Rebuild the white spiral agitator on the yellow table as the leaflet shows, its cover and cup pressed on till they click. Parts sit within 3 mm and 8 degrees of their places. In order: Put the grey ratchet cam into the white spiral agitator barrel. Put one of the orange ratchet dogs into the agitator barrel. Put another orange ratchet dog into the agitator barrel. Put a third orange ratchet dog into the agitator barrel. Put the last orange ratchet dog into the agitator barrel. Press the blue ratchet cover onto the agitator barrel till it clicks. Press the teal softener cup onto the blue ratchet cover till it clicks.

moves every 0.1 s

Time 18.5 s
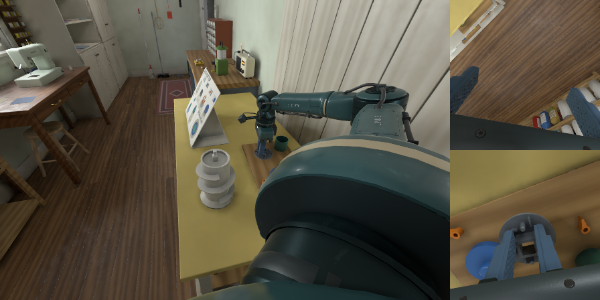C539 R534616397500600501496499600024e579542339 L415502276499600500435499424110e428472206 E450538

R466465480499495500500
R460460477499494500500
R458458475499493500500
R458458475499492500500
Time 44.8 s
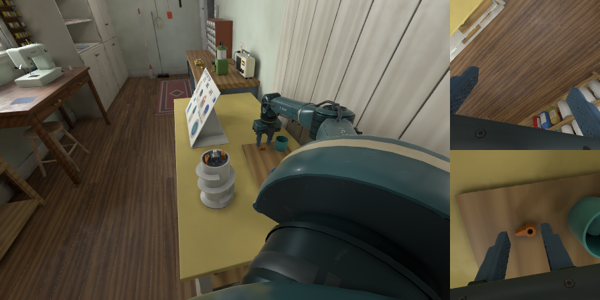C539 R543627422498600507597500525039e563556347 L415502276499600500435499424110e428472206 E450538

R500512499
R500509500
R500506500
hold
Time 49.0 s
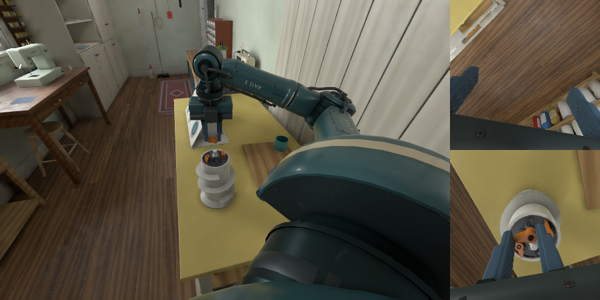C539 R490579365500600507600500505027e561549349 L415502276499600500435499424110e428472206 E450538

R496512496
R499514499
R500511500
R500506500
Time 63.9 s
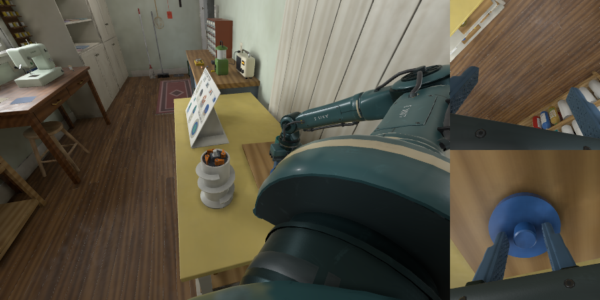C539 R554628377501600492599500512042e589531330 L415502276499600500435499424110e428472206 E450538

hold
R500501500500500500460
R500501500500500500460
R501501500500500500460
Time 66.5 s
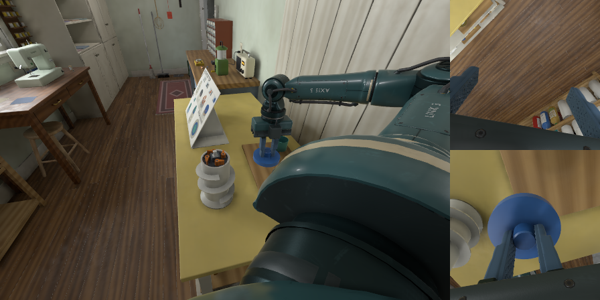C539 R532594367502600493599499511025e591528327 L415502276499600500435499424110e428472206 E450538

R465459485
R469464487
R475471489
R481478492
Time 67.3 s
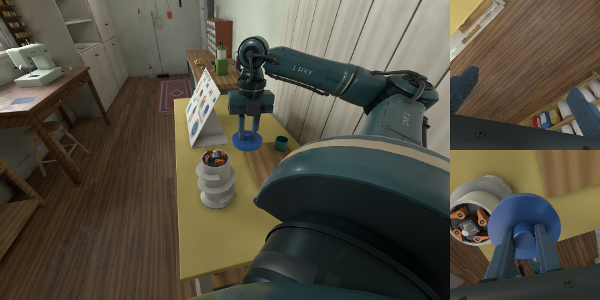C539 R516574360501600494600500509025e583536336 L415502276499600500435499424110e428472206 E450538

hold
R492501499
R483502498
R474502497
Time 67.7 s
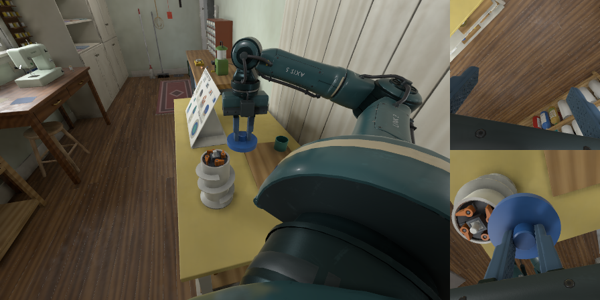C539 R511575360501600494600500509025e580539338 L415502276499600500435499424110e428472206 E450538

R468502496
R465503496499500499500
R466503496e465517518
R472504496e474508512
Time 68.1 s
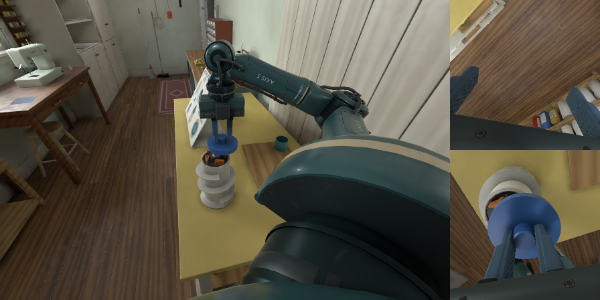C539 R496576358502600493600499509025e566548347 L415502276499600500435499424110e428472206 E450538

R479504497e484503507
R488506498e493502503
R496507500
R500505500
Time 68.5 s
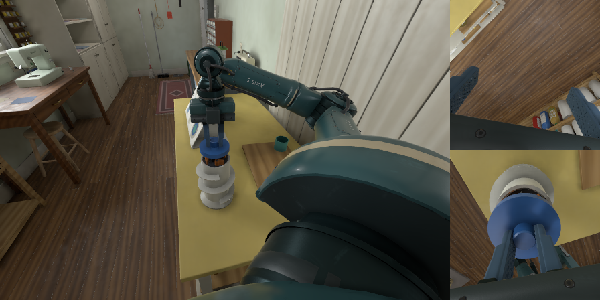C539 R492578357502600493600499509025e561549349 L415502276499600500435499424110e428472206 E450538

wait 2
R500500500
R500501500
R500503501
R500506501
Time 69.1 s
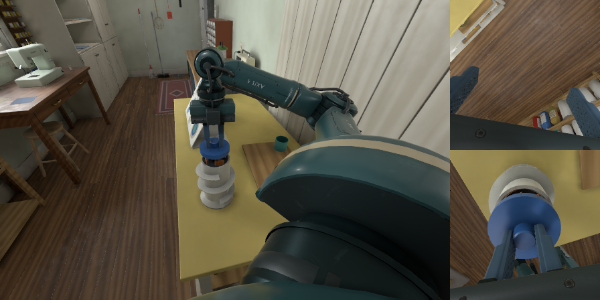C539 R492579357502600493600499509025e561549349 L415502276499600500435499424110e428472206 E450538

R500508501
R501508500
R501509500
R500509500
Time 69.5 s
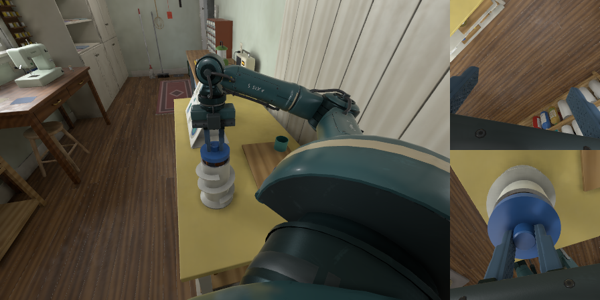C539 R492582357502600493600499509025e563550348 L415502276499600500435499424110e428472206 E450538

R500509500
R500509500
R500509500
R500508500
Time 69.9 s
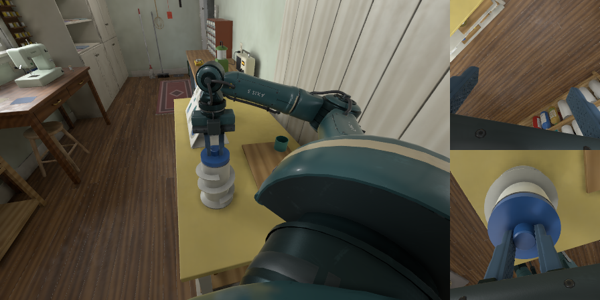C539 R492586358501600493600499509025e563550348 L415502276499600500435499424110e428472206 E450538

R500509500
R500512500
R500512500500500500500
hold
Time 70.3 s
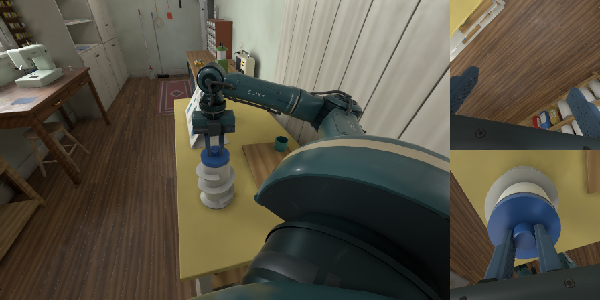C539 R492587358501600494600500509025e564550348 L415503276499600500435499424110e428472206 E450538

hold
R500509500
R500506500
R500503500
R500500500
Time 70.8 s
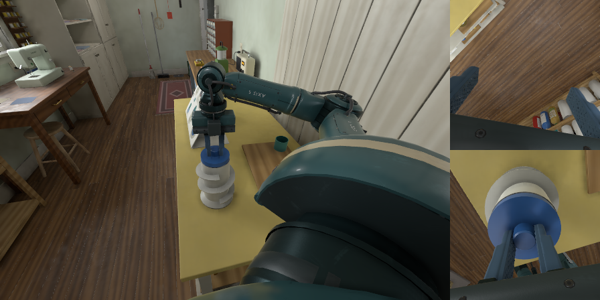C539 R492587358501600494600500509025e564550348 L415502276499600500435499424110e428472206 E450538

R500499500
R500498500
hold
hold
R500499500
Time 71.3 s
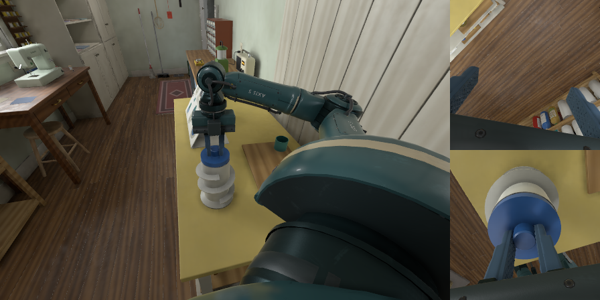C539 R492586357501600494600500509025e564550348 L415502276499600500435499424110e428472206 E450538

R500500500500500499511
hold
hold
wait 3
R500499499
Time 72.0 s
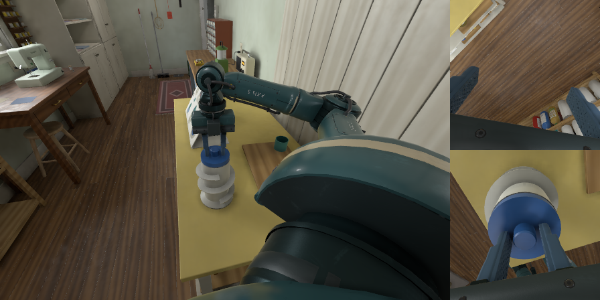C539 R492586358502600494600499509036e563550348 L415502276499600500435499424110e428472206 E450538

R500491499
R500483500
R502481502
R506484505500500500540
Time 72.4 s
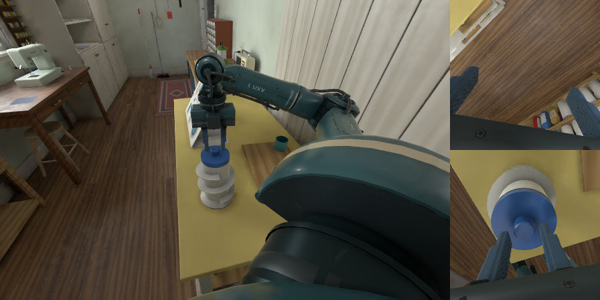C539 R492581358502600494600499509036e562549348 L415502276499600500435499424110e428472206 E450538

R513490512
R521496519501500500500
R527502526502500501500
R531507529502499501500
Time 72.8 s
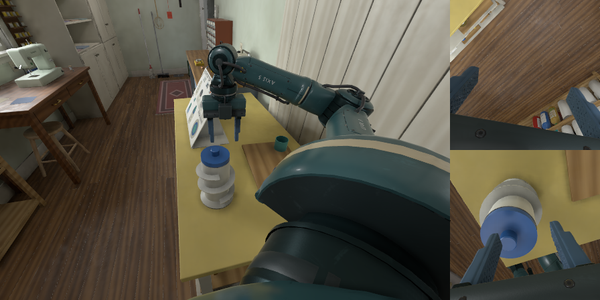C539 R501579365501600495600499509065e569546346 L415502276499600500435499424110e428472206 E450538

R534512532503499500500
R537516534504500500500
R541520538505500500500
R544522540506500500500
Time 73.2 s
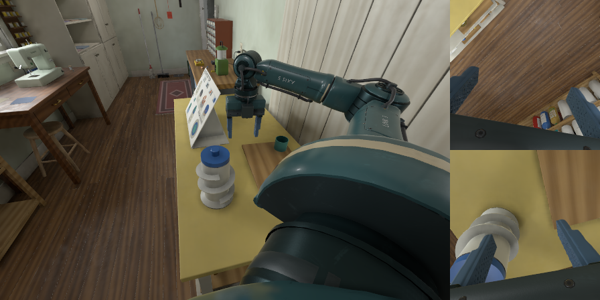C539 R514584378501600499599500510076e579541339 L415502276499600500435499424110e428472206 E450538

R545524542506500501500
R545524542506500501500
R545524542507500500500
R544524542507499500500
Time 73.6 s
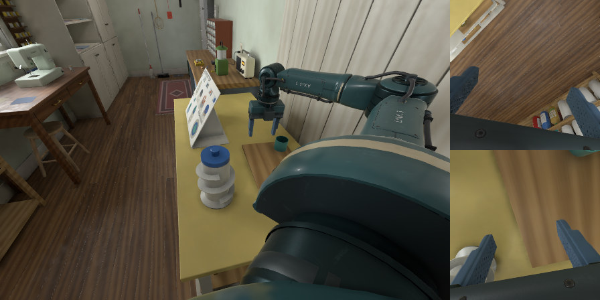C539 R536596398500600508599500510076e584536335 L415502276499600500435499424110e428472206 E450538

R544524542506499501500
R544524541505500501500
R541523539505500500500
R537522535504500500500
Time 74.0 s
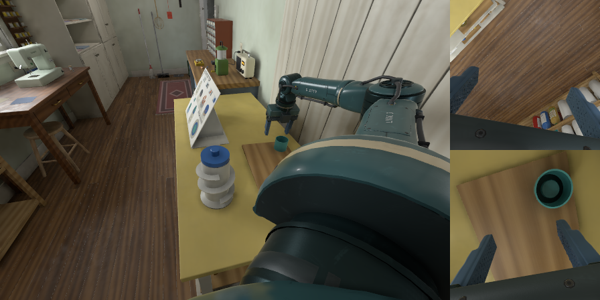C539 R555606416498599515599500511076e581539338 L415502276499600500435499424110e428472206 E450538

R530518528503500500500
R522515522
R512514513
R504513506
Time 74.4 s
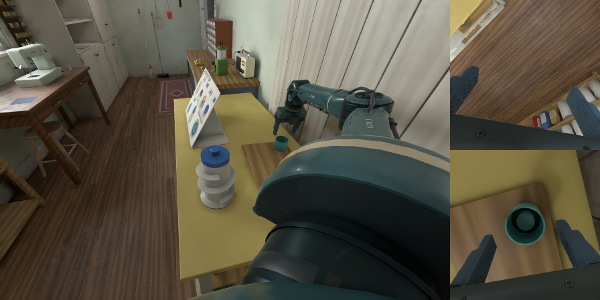C539 R565613425498599517599500512076e575547342 L415502276499600500435499424110e428472206 E450538

R500508502
hold
hold
hold
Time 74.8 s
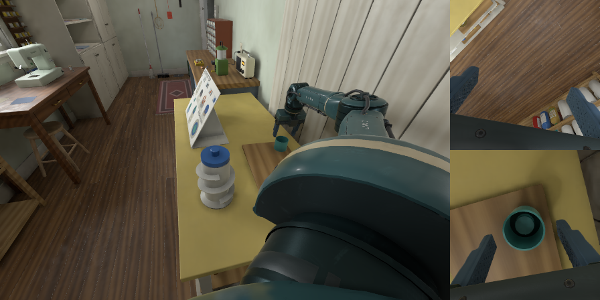C539 R565615426498599517599500511076e574548343 L415502276499600500435499424110e428472206 E450538

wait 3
R499500500
hold
hold
R499506500
R498513500
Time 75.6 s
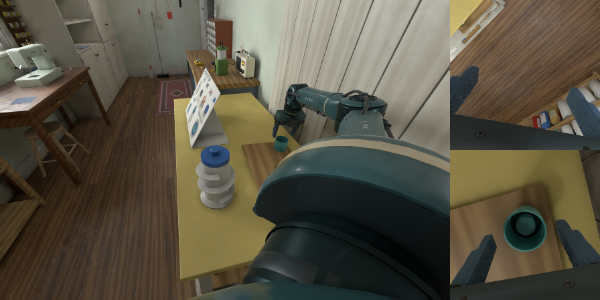C539 R565617426498598517599500511076e574548343 L415502276499600500435499424110e428472206 E450538

R498518500
R500520500
R500519500
R500516500
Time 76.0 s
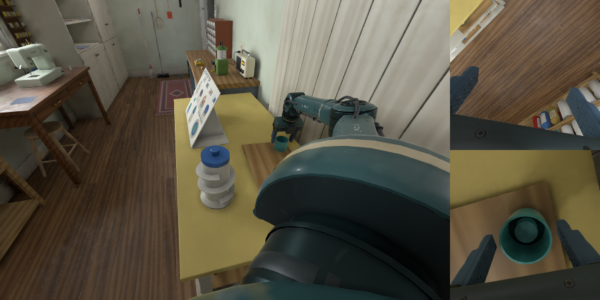C539 R564624426498599517599500511076e572551344 L415502276499600500435499424110e428472206 E450538

R500513500
R500509500
hold
R500501500
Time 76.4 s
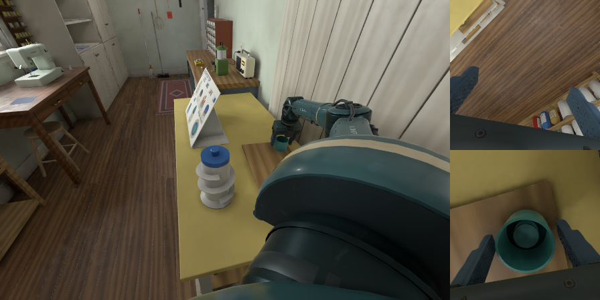C539 R564628426498599517599500511076e570553344 L415502276499600500435499424110e428472206 E450538

R500500500500500500460
R500500500500500500460
R500500500500500500460
R500500500500500500460
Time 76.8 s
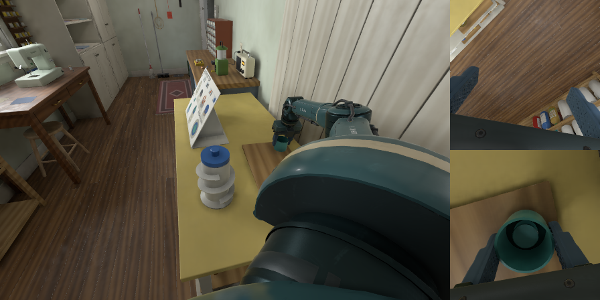C539 R564628426498599517599500511058e570553344 L415502276499600500435499424110e428472206 E450538

R500500500500500500490
R500500500500500500490
R500499500500500500490
R500494500
R500487500
R500482500
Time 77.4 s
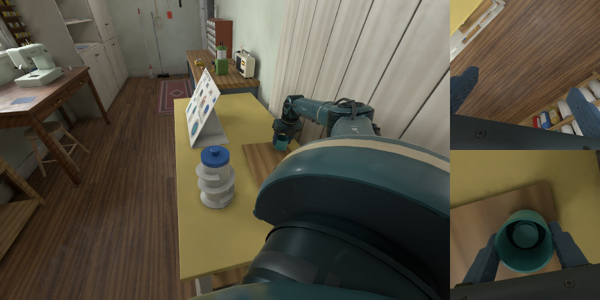C539 R564627426498599517599500511058e571552344 L415502276499600500435499424110e428472206 E450538

R500482500
R500489500
R500496500
hold
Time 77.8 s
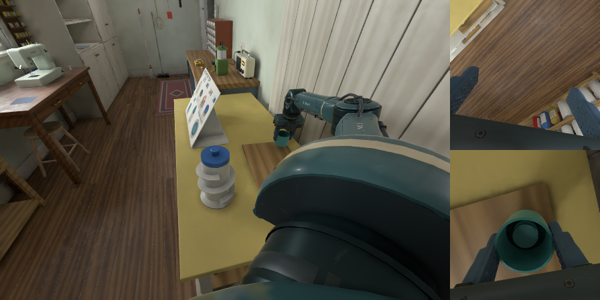C539 R564621426498599517599500511058e573550343 L415502276499600500435499424110e428472206 E450538

hold
R494495494
R487490488
R479484480
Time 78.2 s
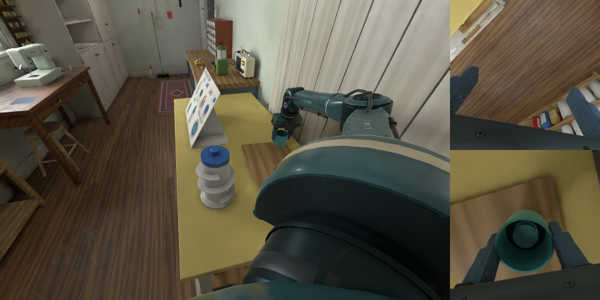C539 R562619423498598517599500511058e576547341 L415502276499600500435499424110e428472206 E450538

R473479475
R466474469
R461471464e517481486
R458468461499501501500e514487487
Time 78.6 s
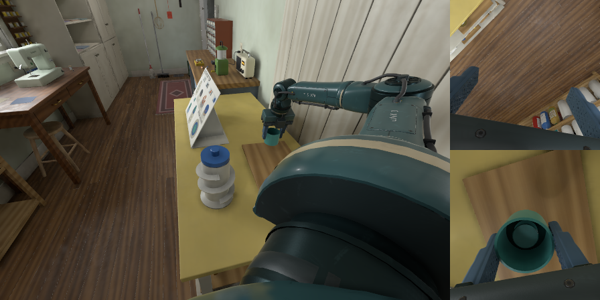C539 R546606408499598518599499511058e584537336 L415502276499600500435499424110e428472206 E450538

R458467462
R458467462
R458467462
R457467461
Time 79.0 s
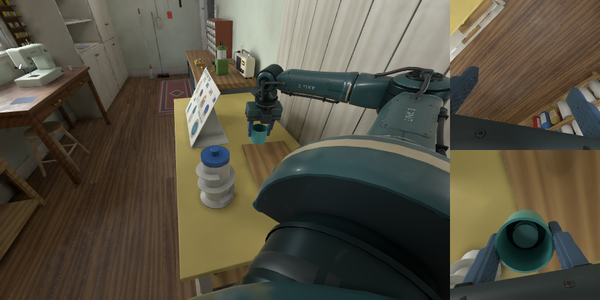C539 R528591392499598518599500510058e586533333 L415502276499600500435499424110e428472206 E450538

R457467461
R457468462499501500500
R457468462
R460473465
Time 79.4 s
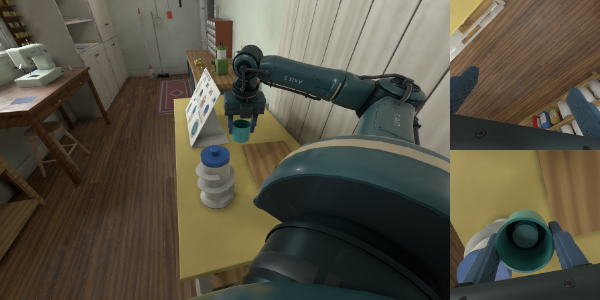C539 R510578375499598518600499509058e581538338 L415502276499600500435499424110e428472206 E450538

R463477468
R465483469499500500500
R468490471e467514518
R473497475499500500500
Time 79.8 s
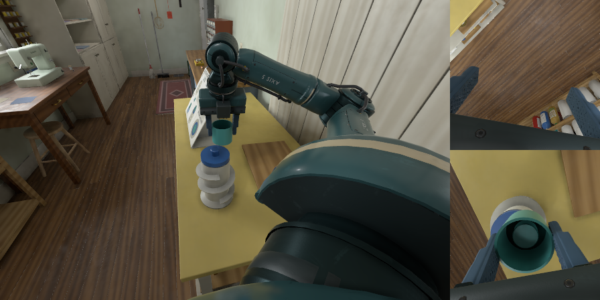C539 R496572362499598518600499509058e568546346 L415502276499600500435499424110e428472206 E450538

R480503482
R489508490e494501503
R496509496e501497500
R500505500e504497499
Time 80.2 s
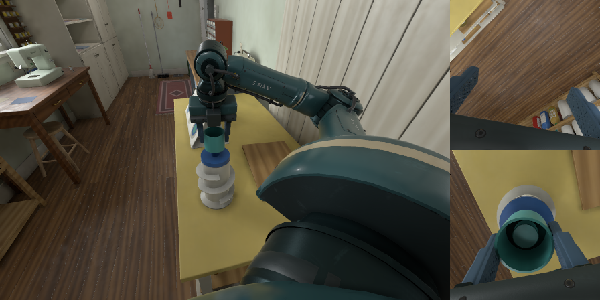C539 R492574359499598518600499509058e563547348 L415502276499600500435499424110e428471206 E450538

hold
hold
hold
R500503500
R500506501
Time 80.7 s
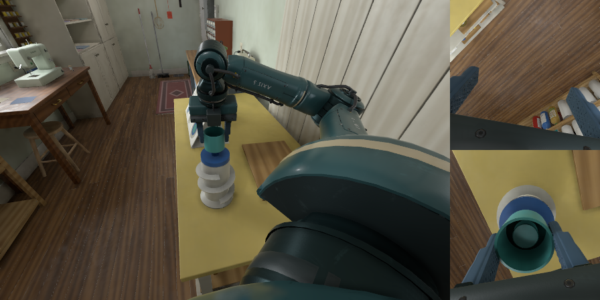C539 R492575359499598518600500509058e564547348 L415502276499600500435499424110e428472206 E450538

R500508501
R500508500
R500508500
R500508500
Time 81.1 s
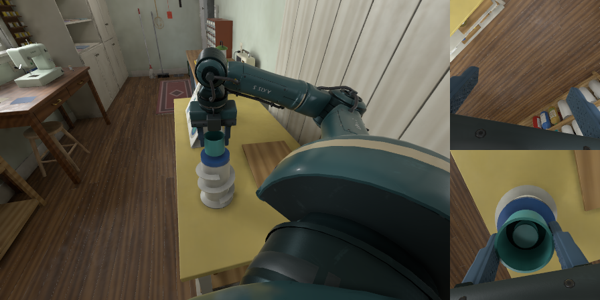C539 R492578359499598517600500509058e565547348 L415502276499600500435499424110e428472206 E450538

R500508500
R501507500
R500507500
R500508500
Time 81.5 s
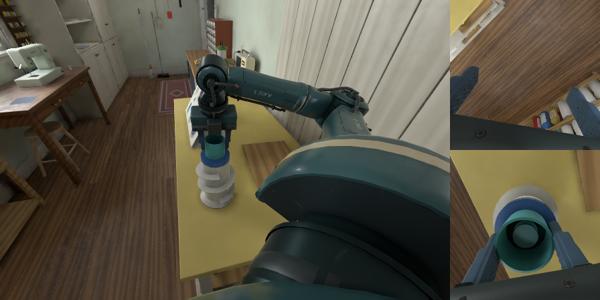C539 R492581359499598518600500509058e566547347 L415502276499600500435499424110e428472206 E450538

R500510501
R500512501
R500512501
hold
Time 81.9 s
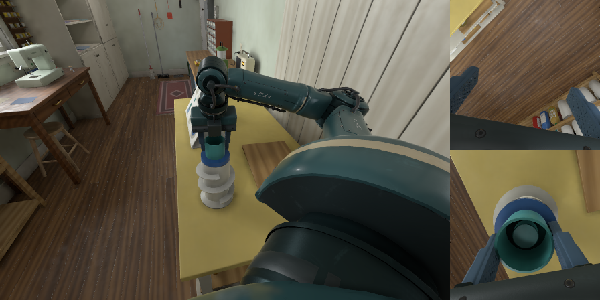C539 R492581359499598519600500509058e566548348 L415502276499600500435499424110e428472207 E450538

hold
R500509501
R500506501
R500503500
R500500500
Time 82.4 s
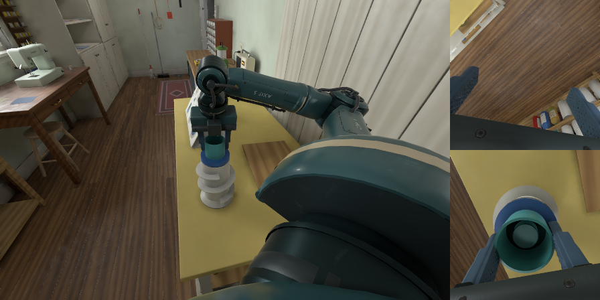C539 R492581359499598519600500509058e566548347 L415502276499600500435499424110e428472206 E450538

R500498500
hold
hold
hold
R500500499499500500514
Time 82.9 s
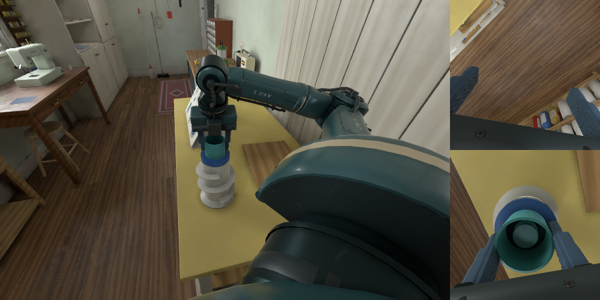C539 R492581359499598518600500509058e566547347 L415502276499600500435499424110e428472206 E450538

hold
hold
hold
hold
hold
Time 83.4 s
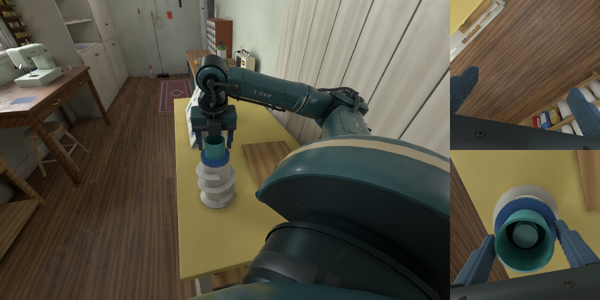C539 R492581359499598517600500509072e566547347 L415502276499600500435499424110e428472206 E450538

R500499500
R500492500
R499484500
R500477500
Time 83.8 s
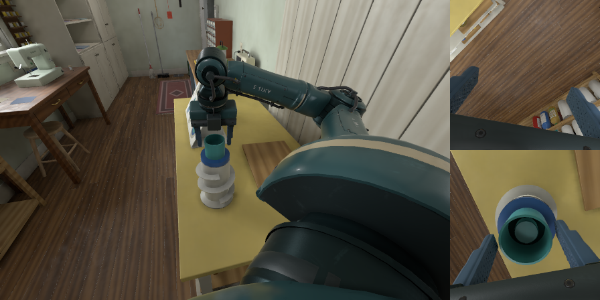C539 R492576359499598517600500509072e564547348 L415502276499600500435499424110e428472206 E450538

R501471501500500500518
R504468503e495490503
R508468505e501483501
R510470506e506479498 Le499499499
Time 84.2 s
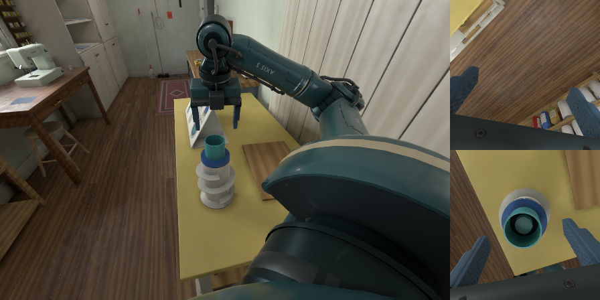C539 R494565360499598517600500509090e563544349 L415503276499600500435499424110e428472206 E450538

R510473505e507477497 Le499501500
R509476505e508479495
R507480504e506483496
R505486503500500501500e504489497
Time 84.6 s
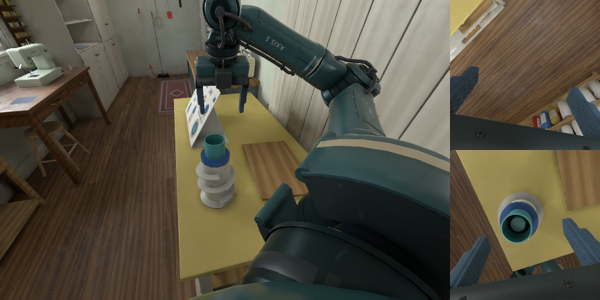C539 R498553362499598518600500509090e565534347 L415502276499600500435499424110e428472206 E450538

R502494502e501496499
R500499501e499499500
Re500500500
hold
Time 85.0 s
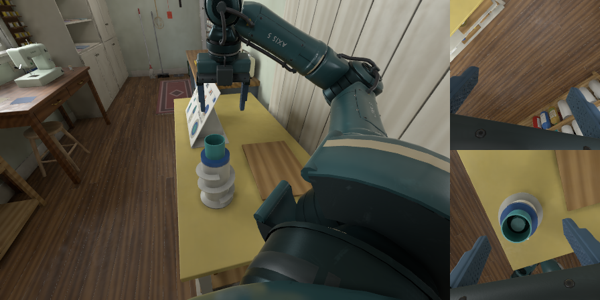C539 R498552362498598518600500509090e566533347 L415502276499600500435499424110e428472206 E450538

hold
hold
hold
hold
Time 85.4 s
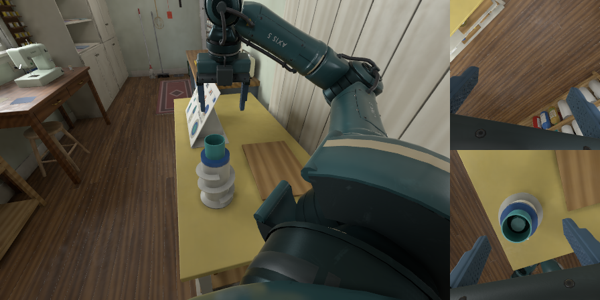C539 R498552362498598518600500509090e566533347 L415502276499600500435499424110e428472206 E450538

hold
hold
hold
hold
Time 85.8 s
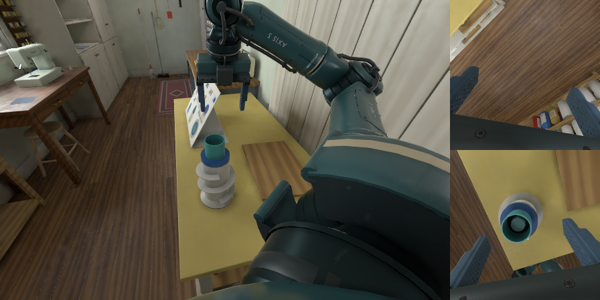C539 R498552362498598518600500509090e566533347 L415502276499600500435499424110e428472206 E450538

done
